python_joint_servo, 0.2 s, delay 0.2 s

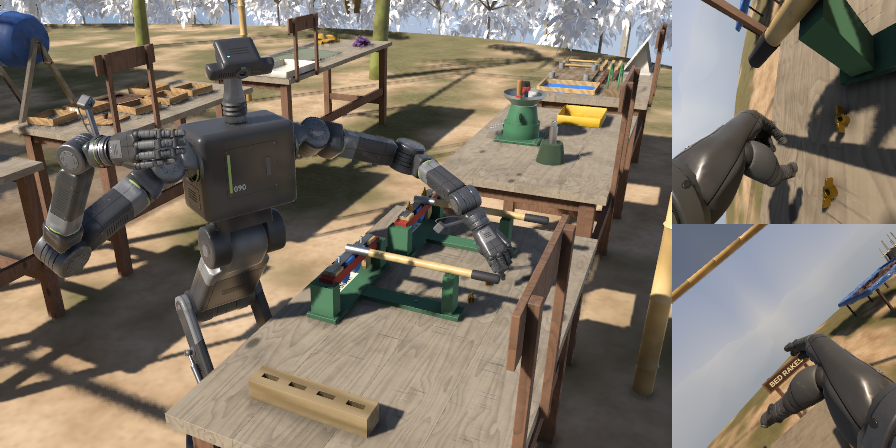R joints 29 62 26 118 -80 52 -109, 387 -306 585, 30 95 -1, 92 -28 28, 96, tips 15 -12 123, 21 106 124, 4 106 125, -13 107 122, -28 104 102. L joints 34 69 -41 87 54 -43 -9, 515 514 74, 14 38 -91, -94 34 0, 18, tips 15 -24 125, 15 -69 125, 7 -43 75, -10 -40 66, -21 -39 60. Torso joints 339. Base. Camera 1592 -733 945, -76 50 -41, 56 83 -2
right.servo_j([0.509, 1.079, 0.461, 2.060, -1.390, 0.913, -1.903])
right.gripper.move(0.096)
right.move_thumb(0.015, -0.012, 0.123)
right.move_index(0.021, 0.106, 0.124)
right.move_middle(0.004, 0.106, 0.125)
right.move_ring(-0.013, 0.107, 0.122)
right.move_little(-0.028, 0.104, 0.102)
left.servo_j([0.591, 1.208, -0.719, 1.516, 0.948, -0.753, -0.151])
left.gripper.move(0.018)
left.move_thumb(0.015, -0.024, 0.125)
left.move_index(0.015, -0.069, 0.125)
left.move_middle(0.007, -0.043, 0.075)
left.move_ring(-0.010, -0.040, 0.066)
left.move_little(-0.021, -0.039, 0.060)
torso.move(0.339)
base.move(0.000, 0.000, 0.000)

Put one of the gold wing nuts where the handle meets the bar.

left.servo_j([0.581, 1.183, -0.678, 1.687, 0.887, -0.942, 0.194])
left.move_ring(-0.010, -0.040, 0.067)
